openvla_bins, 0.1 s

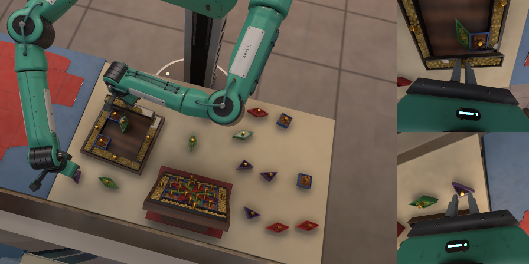R -467 144 1066, -5 33 94, -93 -35 8, 24. L -272 -110 1132, -6 34 94, -83 -54 14, 11. Base. Camera 1139, 5 -33 -94

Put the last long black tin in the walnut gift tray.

128 129 130 128 128 128 55 128 128 130 129 128 129 0 128 128 128
